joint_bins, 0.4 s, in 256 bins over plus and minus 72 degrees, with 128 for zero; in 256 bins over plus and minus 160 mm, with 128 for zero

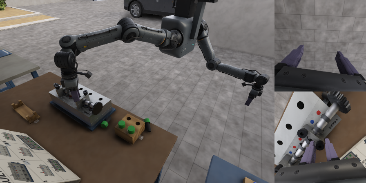R joints 17 116 -134 42 58 63 -111, -87 -877 1032, 0 0 -100, 84 -54 0, 30. L joints 34 -4 -5 64 1 -98 6, 614 183 746, 0 0 -100, 0 100 0, 94. Torso joints 357. Base. Camera 539 -1103 1526, -53 59 -61, 74 67 1

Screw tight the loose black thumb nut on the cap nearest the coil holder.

128 128 128 128 128 128 128 32 128 128 128 128 128 128 128 255 128 128 128 128
